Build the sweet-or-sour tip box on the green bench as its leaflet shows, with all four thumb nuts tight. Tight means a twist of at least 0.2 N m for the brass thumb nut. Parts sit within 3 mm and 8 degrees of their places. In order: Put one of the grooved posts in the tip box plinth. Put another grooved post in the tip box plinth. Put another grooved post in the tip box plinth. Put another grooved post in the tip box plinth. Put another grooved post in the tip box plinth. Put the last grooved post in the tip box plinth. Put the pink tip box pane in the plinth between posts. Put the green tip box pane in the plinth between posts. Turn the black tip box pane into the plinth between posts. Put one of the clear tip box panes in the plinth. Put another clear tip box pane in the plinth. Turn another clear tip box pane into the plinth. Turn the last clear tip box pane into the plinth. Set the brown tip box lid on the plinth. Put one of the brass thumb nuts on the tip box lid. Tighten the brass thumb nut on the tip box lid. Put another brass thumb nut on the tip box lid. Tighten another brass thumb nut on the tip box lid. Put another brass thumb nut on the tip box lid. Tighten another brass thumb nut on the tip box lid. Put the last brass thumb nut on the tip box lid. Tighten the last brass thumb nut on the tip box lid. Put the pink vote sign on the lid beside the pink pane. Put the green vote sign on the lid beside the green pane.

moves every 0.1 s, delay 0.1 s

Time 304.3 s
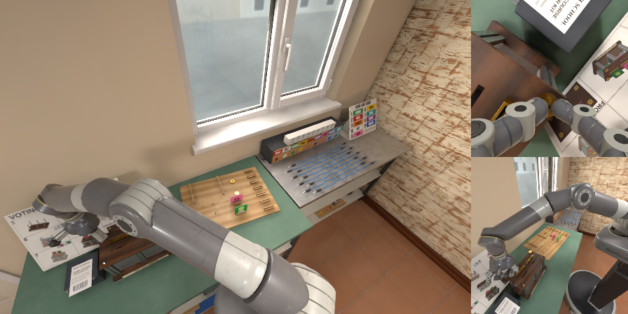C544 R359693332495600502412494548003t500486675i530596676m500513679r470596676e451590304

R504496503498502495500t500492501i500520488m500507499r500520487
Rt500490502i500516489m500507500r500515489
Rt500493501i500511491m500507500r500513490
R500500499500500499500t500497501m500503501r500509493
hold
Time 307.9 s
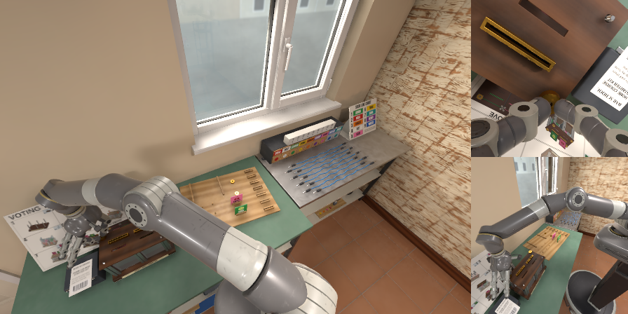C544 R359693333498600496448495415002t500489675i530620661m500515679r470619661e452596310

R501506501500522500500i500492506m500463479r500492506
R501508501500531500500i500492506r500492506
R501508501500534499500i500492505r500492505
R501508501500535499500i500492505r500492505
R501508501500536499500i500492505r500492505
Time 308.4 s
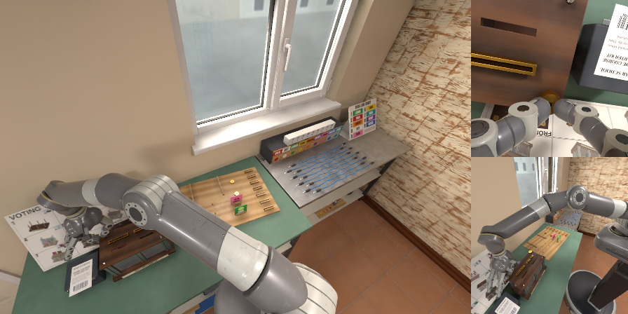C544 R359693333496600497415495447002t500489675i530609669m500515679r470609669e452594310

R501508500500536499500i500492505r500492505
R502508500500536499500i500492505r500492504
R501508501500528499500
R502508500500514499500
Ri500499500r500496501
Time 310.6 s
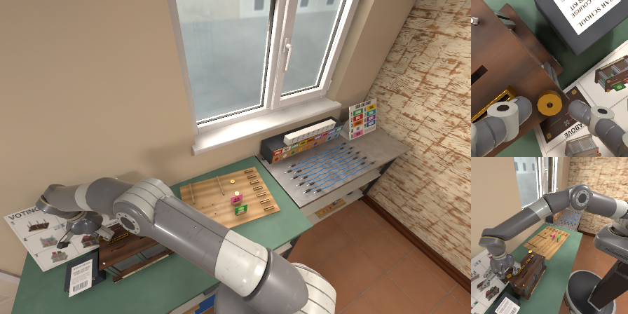C544 R360695333496600501404496526038t500469675i530623658m500531678r470624657e452592305

R501484498
R502479498
R503482501t500500501
R509489506t500502500
R518495511
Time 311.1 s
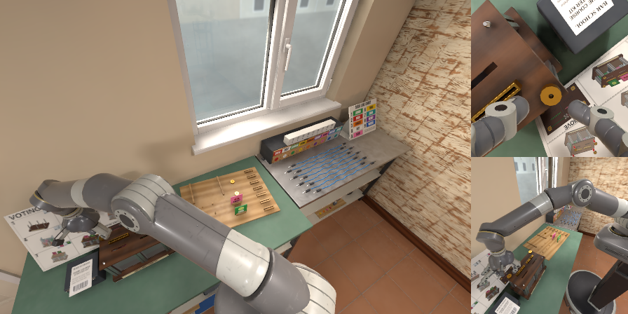C544 R360688333496600501404496527040t500466676i530624657m500530678r470625657e453587305

R529498517
R539500523
R545502527500499500500
R549503529499497500500
R551503529499495499500
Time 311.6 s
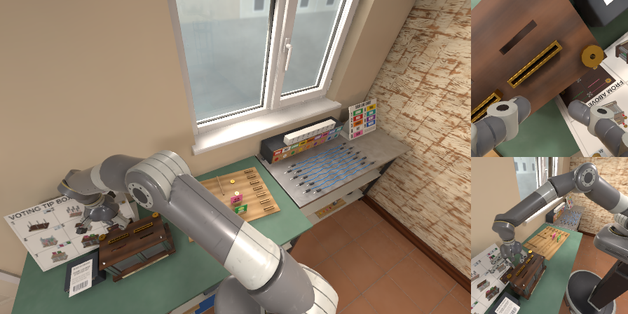C544 R378687343495600501404495526039t500468676i530624657m500530678r470625657e464574311

R552503530500494499500
R552504530500494499500
R553504531500494499500
R552504531499493499500
R551505530499492498500
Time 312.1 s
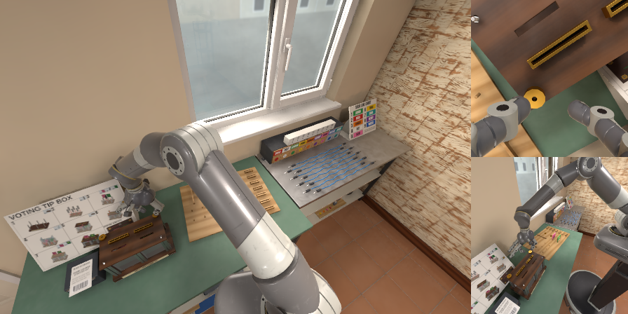C544 R407689360496600501401496515038t500468676i530624657m500530678r470625657e481563321

R551506530500493498500
R552506530500493499500
R553506530500492499500
R552507530500492499500
R551509529500492499500
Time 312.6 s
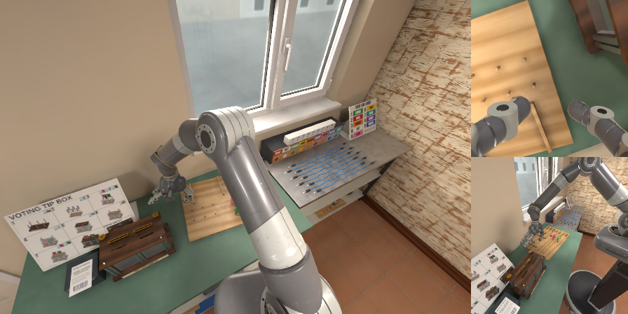C544 R439693378497600500400497498038t500468676i530624657m500530678r470625657e500559332

R551510529500493499500
R552511529500493499500
R552513529500493499500
R551515528501493499500
R550518527501494499500
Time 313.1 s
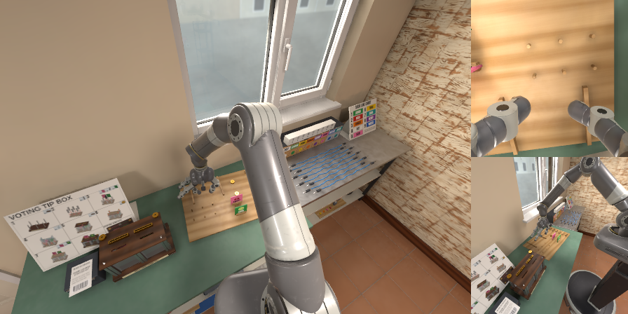C544 R465699392499600499401498484038t500468676i530624657m500530678r470625657e513562339

R549521526500495499500
R549525525500496499500
R545526523501497500500
R540525520
R532521516
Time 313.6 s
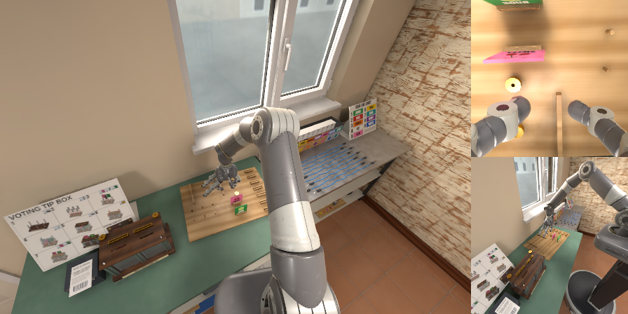C544 R492711406500600499403499475038t500468676i530624657m500530678r470625657e527571348

R524518512
R515515507
R507513503
R501509501
R500504500500500499500
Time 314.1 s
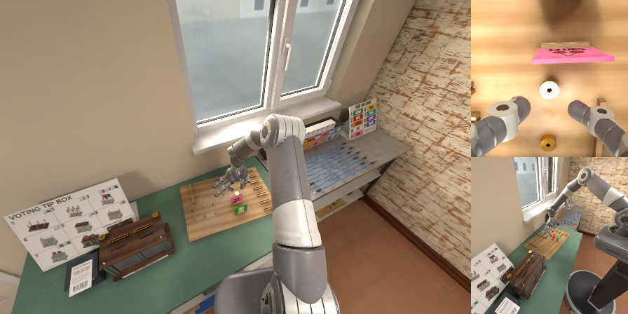C544 R504721412499600500403499475038t500468676i530624657m500530678r470625657e533579353

R500501499
hold
hold
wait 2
R499500499
hold
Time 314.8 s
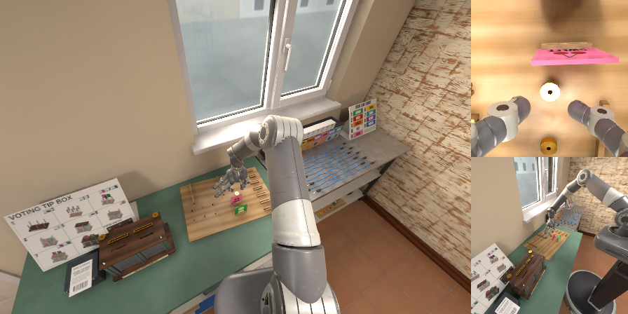C544 R504722412500600500403500475038t500468676i530624657m500530678r470625657e532579353

hold
hold
R500507500
R499514500
R499519500
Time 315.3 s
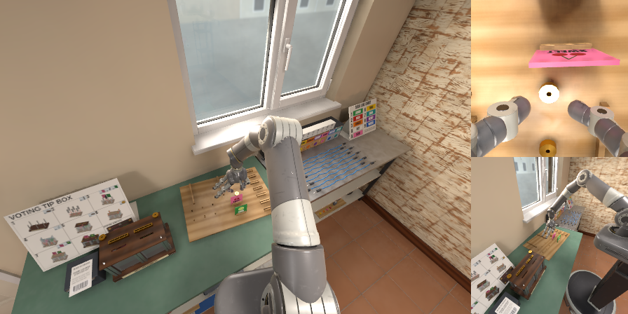C544 R503725412500600500403500475038t500468676i530624657m500530678r470625657e532582354

R500519500
R501516499
R500512500
R500506500
hold
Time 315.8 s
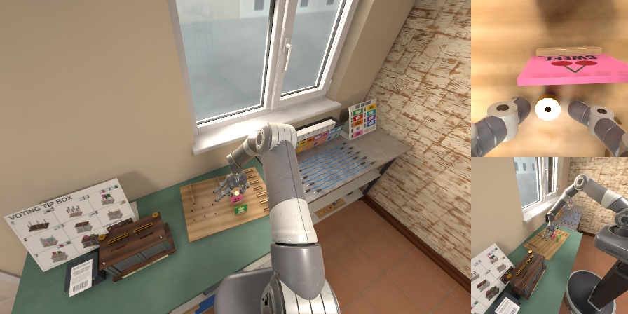C544 R503733412500600500403500475038t500468676i530624657m500530678r470625657e531587356

hold
Rt500508500m500492500
Rt500504499i500500501m500494499r500499501
Rt500513496i500497503m500480494r500496503
Rt500522492i500493506m500469487r500493506
R500497500500500501500t500523491i500493506m500469485r500493506
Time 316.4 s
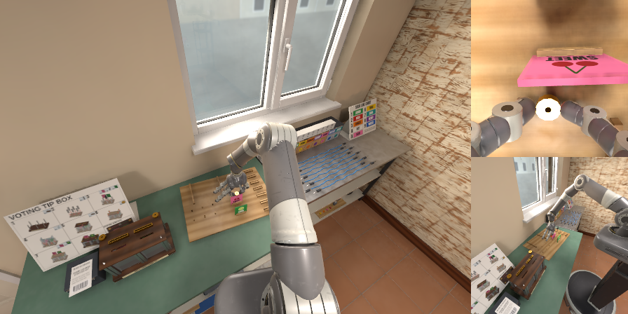C544 R503733412500600500403500475021t500475674i530623658m500519676r470622659e531587356

R500490500t500522492i500492506m500471487r500492506
R500484500i500492506r500492506
R500482500i500492506r500492506
R500486500i500492505m500470486r500492505
Ri500492505r500492505
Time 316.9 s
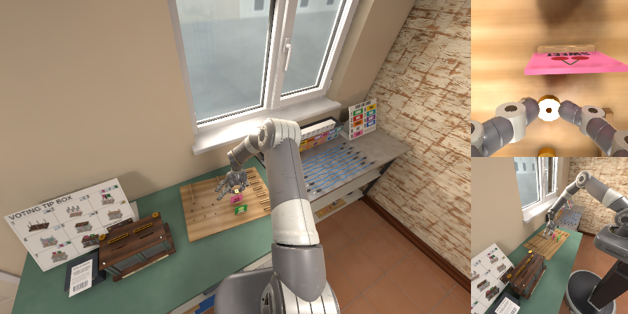C544 R503726412499600500403500475019t500477674i530612667m500519676r470611668e532583354

R500499500i500492505r500494504
Ri500492505r500493504
Ri500492505r500495503
R498496498500501500500i500494503r500498501
R495489495500503500500r500498501
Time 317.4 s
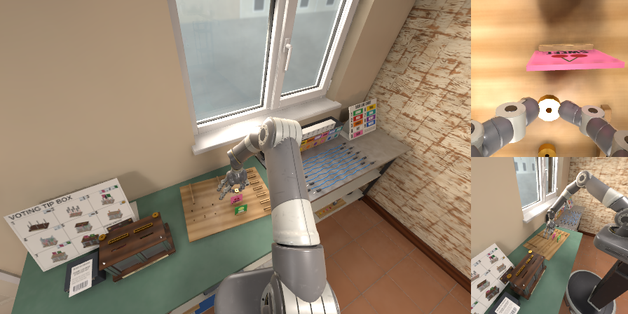C544 R503725411499600500403499475019t500477674i530599675m500519676r470601674e532581353

R490481490500507500500
R485474486500511500500i500498500
R480469481499515500500
R475464477499519500500
R471463473499522500500
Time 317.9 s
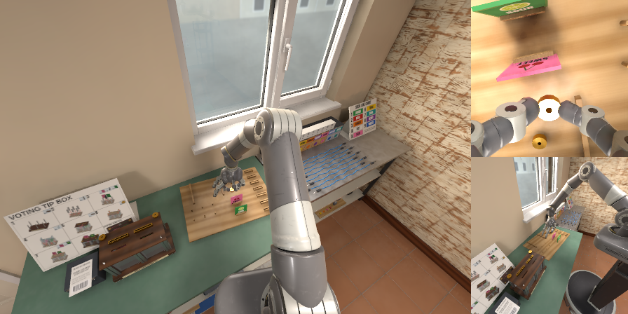C544 R494710403499600500400499500019t500477674i530595676m500519676r470600675e526567345

R467467469499524500500
R464473466499526500500
R463478465499528500500
R462482464499528500500
R462485463499528500500
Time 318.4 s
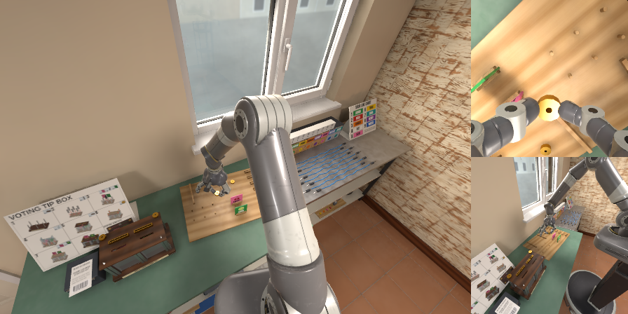C544 R476696386499600500411499545019t500477674i530595676m500519676r470600675e515554333

R462487463499528501500
R462490463499528501500
R462492463499528500500
R460492462499528500500
R460493461499527501500
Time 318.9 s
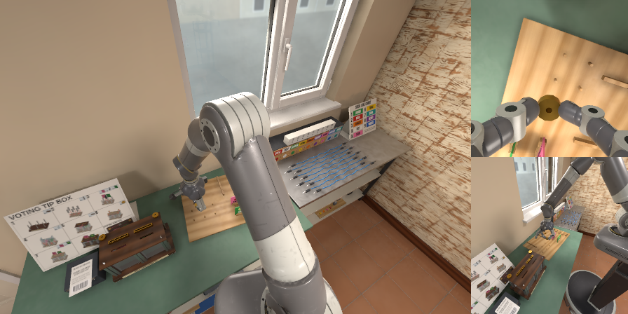C544 R454690366498600500447499585019t500477674i530595676m500519676r470600675e500547318

R460493461500526501500
R460494461500525500500
R460494461500524500500
R463495464500520501500
R469496469500516501500
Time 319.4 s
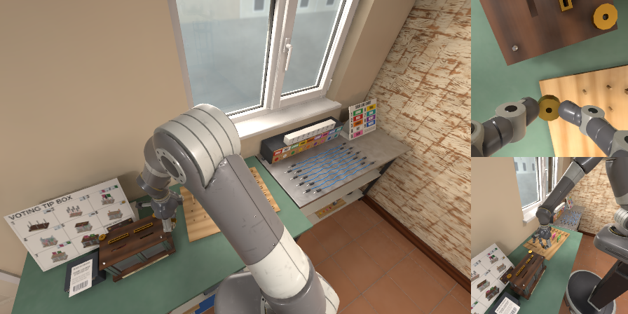C544 R430686342497600501497499600019t500477674i530595676m500519676r470600675e485545300

R476498476500511500500
R481500482500507500500
R489504489500505500500
R496509495
R500509499500500501500
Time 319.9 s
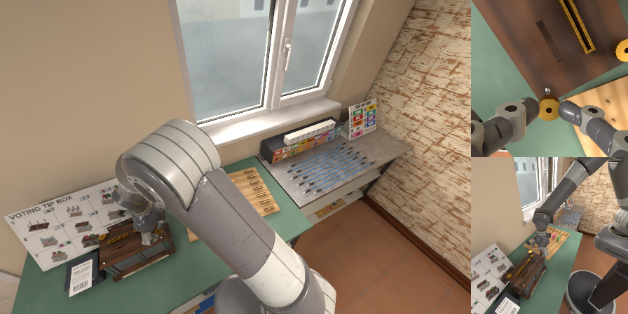C544 R421687334498600502511498599019t500477674i530595676m500519676r470600675e480547294

R500504501
hold
hold
hold
R500507500500500499500
R500513499501501498500
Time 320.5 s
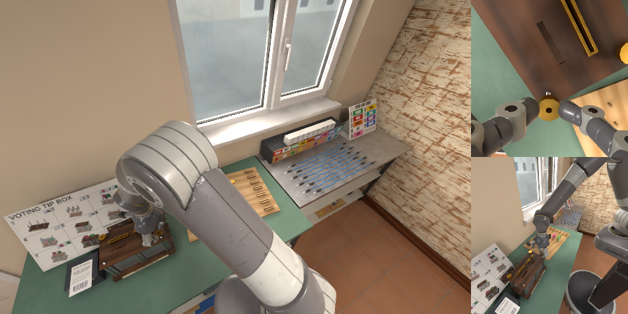C544 R421689334497600502511498599019t500477674i530595676m500519676r470600675e478548295

R500515499
R500512500
R501507500
hold
hold
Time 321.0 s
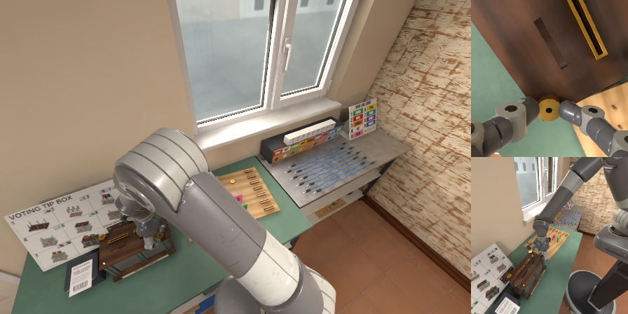C544 R421696333499600503511497599019t500477674i530595676m500519676r470600675e475551296

R500501500500521500500
R500501500500543500500
R501500500500550500500
R501501500500551500500
R501501500501550500500
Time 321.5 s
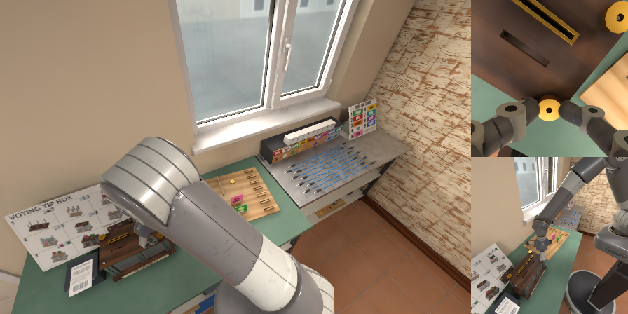C544 R421695334500600503559498581019t500478674i530595676m500519676r470600675e472552291

R501500500501550500500
R501501500500550500500e490507485
R501501500500550500500
R501500500501550500500
R501501500501546499500
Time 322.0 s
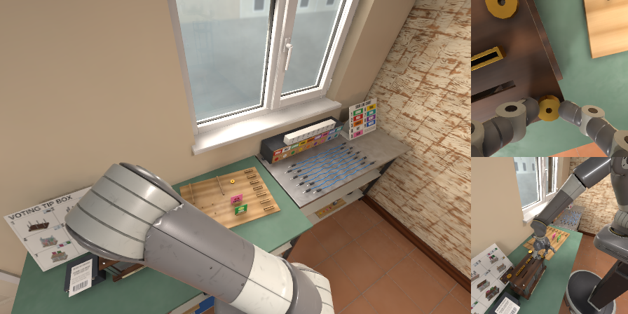C544 R421695333502600501600498496018t500477674i530595676m500519676r470600675e465555281

R501501500500528500500
hold
hold
R500501500500499499500t500515495i500499501m500476490r500499500
Rt500505498i500499500m500491497
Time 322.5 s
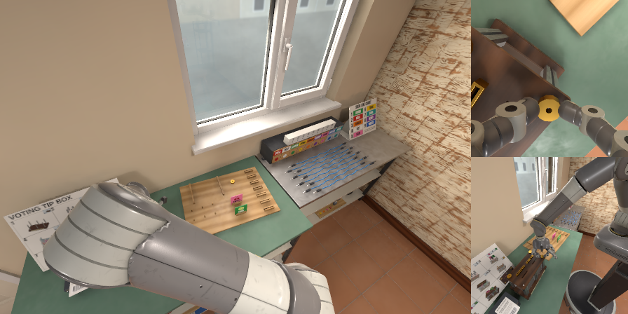C544 R421695333503600501588498453018t500477674i530595676m500519676r470600675e462558276

R501500500t500499500i500500499m500501500r500501500
Rt500498500i500501500m500502500r500501500
Rt500498500i500501500m500502500
hold
Rt500499500
hold
R500499500
R500496500500500501500
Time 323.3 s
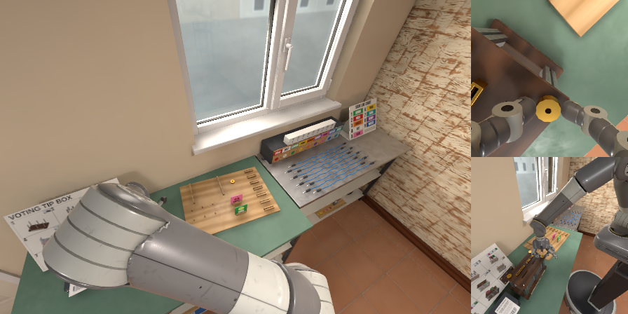C544 R421695333504600501588497453025t500474675i530595676m500522677r470600675e462558276

R500492500500500502500
R500490500500500502500i500508496m500502500r500507496
R500491500499500502500t500499501i500518490m500503501r500513492
R500495500t500498501i500520488m500504501r500518488
Ri500519487r500516488
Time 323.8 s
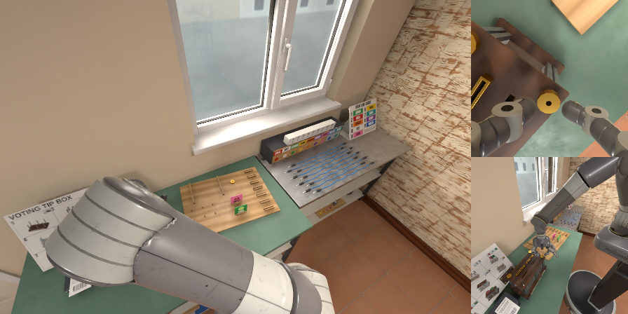C544 R421691333500600500588500453027t500473675i530607670m500524677r470608670e465555276

Ri500512491
Rt500498500i500509493r500507494
R500500500500497500500t500504500i500505496m500497500r500505495
R500500500500477500500m500491500
R500500500500455500500t500503500m500494500r500502498
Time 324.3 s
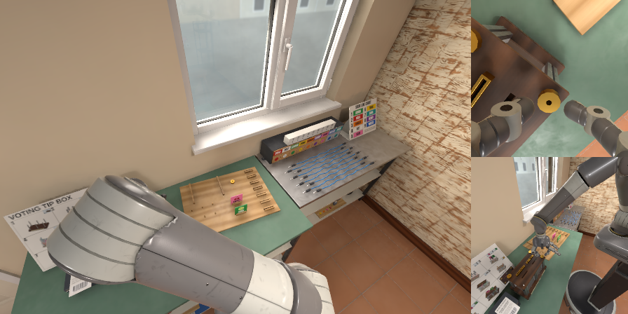C544 R421691333501600500592499460028t500473676i530624658m500525678r470623658e465555277

R501500500500446500500t500506499i500499501m500492498r500499501
R501500500500445500500t500502500i500501499m500498500r500501500
R500499500499446500500t500504501m500498501
R500499500499446500500t500504501i500501499
R500500500500446500500t500502500m500498500
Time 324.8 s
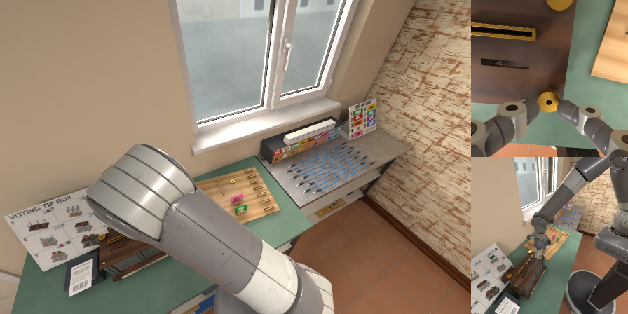C544 R421691333501600500574499567016t500479676i530625657m500518678r470625657e472551289

R500500500500446500500t500511496i500495504m500484494r500497503
R500500500499446500500t500501500i500500501m500499500r500499500
R501500500499445500500i500501499
R501500500499445500500r500502498
R500499500500446500500m500504501
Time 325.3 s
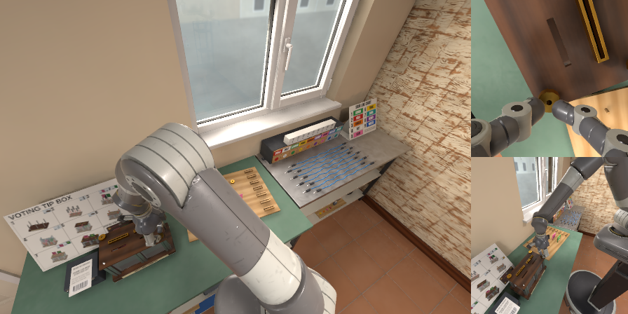C544 R421691333500600500487500599008t500482675i530624657m500514677r470623658e477550296

R500499500500446500500
R501500500499446500500
R501500500499446499500
R500500500500446500500
R500500500500446500500
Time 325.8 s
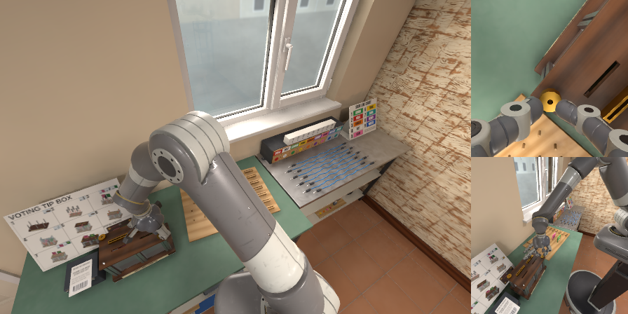C544 R421691333500600500407500537012t500481676i530625657m500517678r470625656e483550306

R501500500500445500500
R500500501500446500500
R500501500499450499500
R500505500499469499500
R500508500500494500500
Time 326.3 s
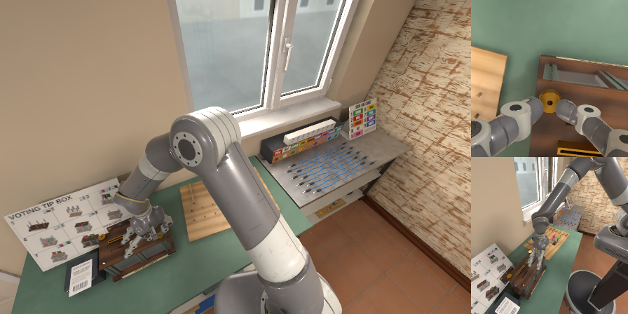C544 R421692333501600500418501442012t500481676i530625657m500517678r470625656e488552315

R500506500500523501500
R501505500500546500500
R501504501500556499500m500502502
R501504501500558499500
R502504501501557500500t500501500
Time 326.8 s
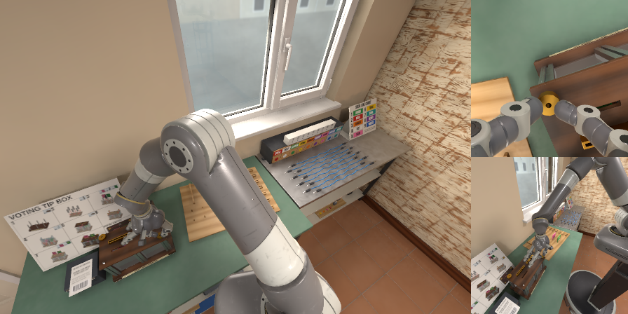C544 R420693333500600500400500503011t500481676i530625657m500515677r470625656e485552312

R502504500501557500500m500503503
R502504500500557499500
R501505500500556499500m500503503
R502505500500556500500
R502505500500557500500m500504503
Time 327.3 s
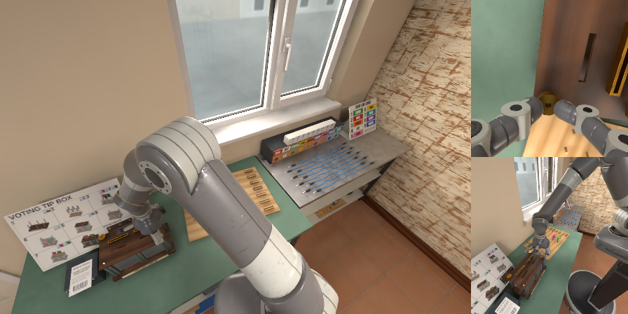C544 R420692334500600501455499589010t500481676i530625657m500515677r470625656e479551302

R502505500499557499500m500505503
R502505499499557499500
R501505499500556500500t500500499
R501505499500556500500m500506503
R501505499500557500500
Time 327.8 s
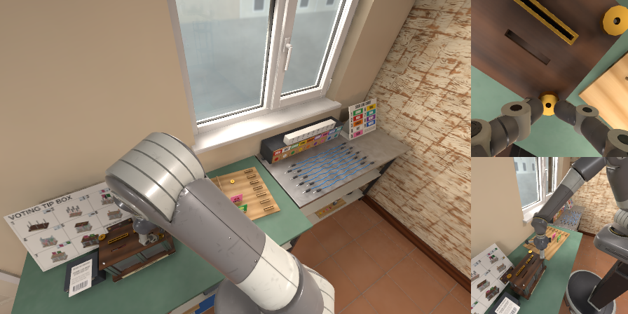C544 R420692334500600501558500582010t500481676i530625657m500515678r470625656e473551292

R501505499500557500500m500507503
R501505498500556500500
R501505498499556500500t500500501
R500505499499557500500m500508503
R500505499500557500500
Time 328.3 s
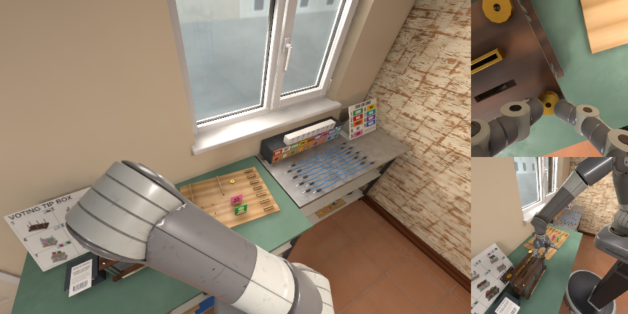C544 R421692334500600500599500488010t500481676i530625657m500515678r470625656e467553282

R500505499501556500500
R499503500501552500500m500505502
R501498500500533500500m500499500
R501495500500508500500m500496498
R501495501500478500500m500495498
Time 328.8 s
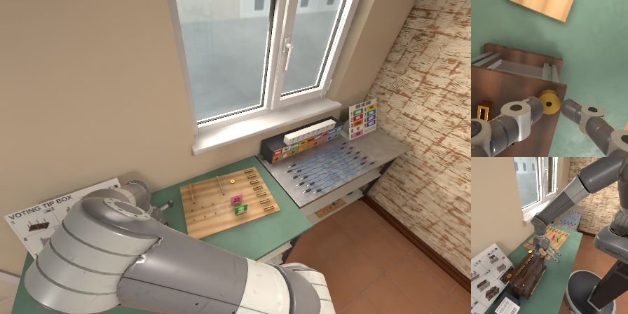C544 R421692333500600500559500419017t500481676i530625657m500522680r470625656e461558271

R500497501500455500500m500496498
R500499501500447500500
R500499500500445500500
R500500499499445500500m500499500
R500500500499445500500
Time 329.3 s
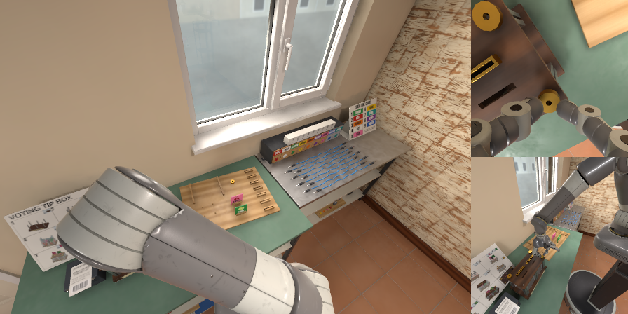C544 R421691333500600500600500495013t500481676i530625657m500517678r470625656e467553279

R500500501500445500500
R500499500500445500500
R500499499499445500500
R500500500499446500500
R501500500500446500500
